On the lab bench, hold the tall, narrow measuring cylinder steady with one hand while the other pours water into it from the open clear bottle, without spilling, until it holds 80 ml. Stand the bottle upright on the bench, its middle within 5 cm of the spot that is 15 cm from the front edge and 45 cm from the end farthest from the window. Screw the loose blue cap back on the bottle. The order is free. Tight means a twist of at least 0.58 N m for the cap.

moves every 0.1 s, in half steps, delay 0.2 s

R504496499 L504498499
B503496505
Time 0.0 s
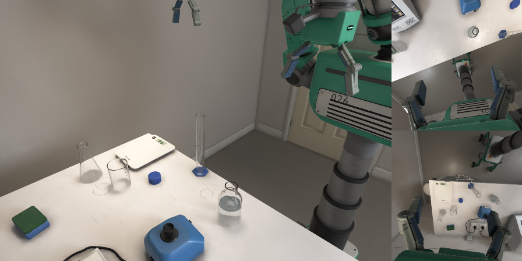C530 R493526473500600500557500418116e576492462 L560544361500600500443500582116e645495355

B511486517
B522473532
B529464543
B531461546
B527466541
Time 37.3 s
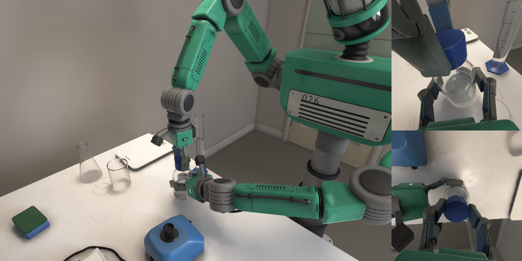C530 R488622403500600500455500589045e524506451 L488640404447539575581500558066e598601344

R503502497 L502496501
hold
R501502496
R501502498
R498502499
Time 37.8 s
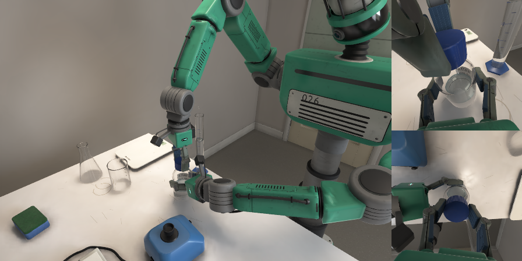C530 R488622403500600500455500589045e524506451 L488640404447539575581500558066e598601345

hold
R499502502
R499502504
hold
R501502504
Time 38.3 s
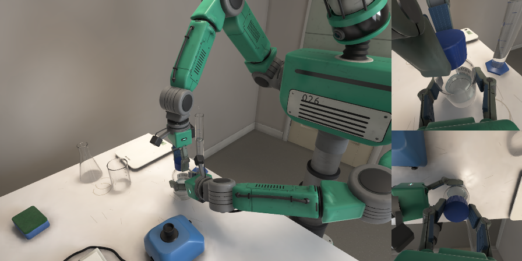C530 R487622403501600500455500589045e524507451 L488640404447540575581500558066e598600345

R500502506
R501502509
R502502507
R504504508
R506504506
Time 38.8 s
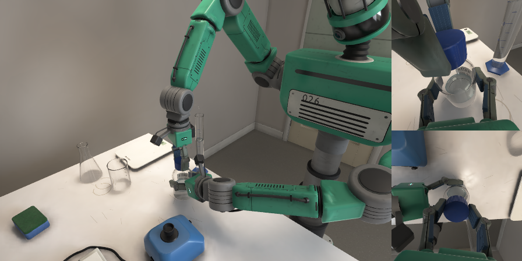C530 R487622404500600499455501589045e523506452 L488640404447540574581500558066e598600345

hold
R509502505
R510504503
R511504504
R512504502
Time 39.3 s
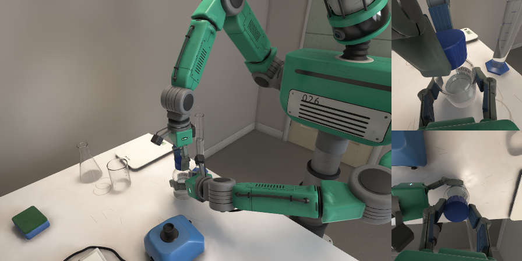C530 R488622404500600499455501589045e524506452 L488640404447540575582501558066e598600345

R513504500
R511504497
R512504495
R512504495
R513504493
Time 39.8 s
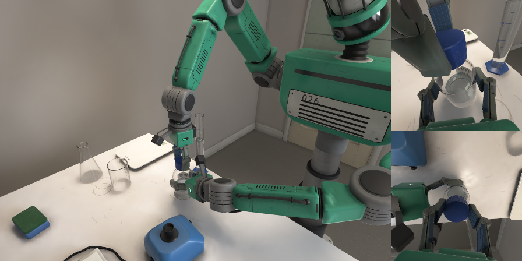C530 R488622404499600500455499589045e525506451 L488640404446539575581501558066e599601344

R511504493
R508504494
R505504497
R503504499
R500502500
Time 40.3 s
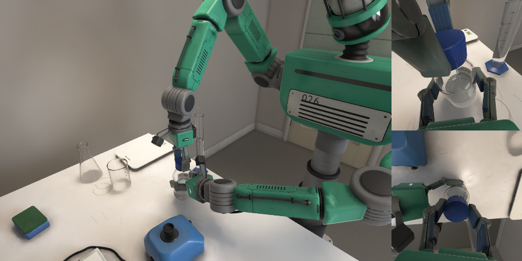C530 R488622403499600501455499589045e525506450 L488640404446539575581500558066e599601344

R500502500
R499502502
R499502502500498500500
hold
R501502498
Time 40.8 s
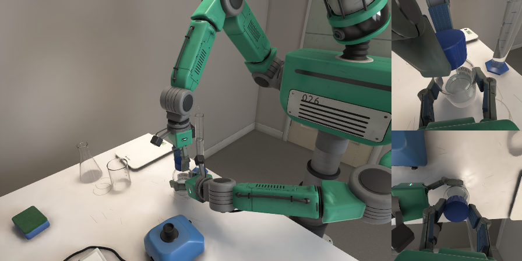C530 R488622403501600500454500589045e523506451 L488640404447540574581500558066e598600345

hold
R498502499
R496502499
hold
R496504499
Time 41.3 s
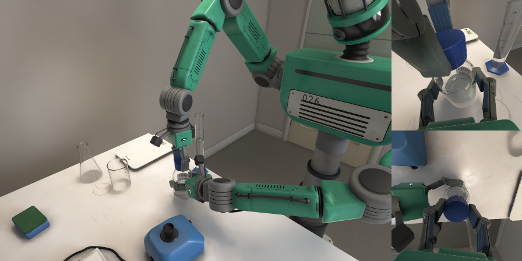C530 R487622403501600500454500589045e523507451 L488640404447540575581499558066e598600345

R494502500
R493502502
hold
R502498501500500500500 L502496501500500500500
hold
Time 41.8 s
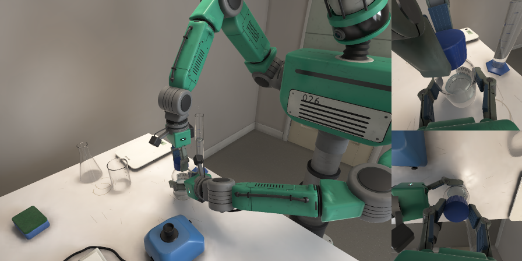C530 R487622403502600500454501589045e522507452 L488640404447541574581499559066e598600346

L504496499
hold
hold
R504498499500508500500
R504498501500544500500
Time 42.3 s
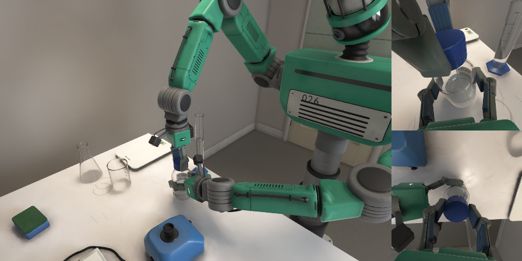C530 R487622403502600500454501589045e522507452 L487640404447540574581499559066e598600345

R504498501500586500500
R504498501500608500500
R504498499500614500500e538504451
R504498499500612500500
R504498499499612502500
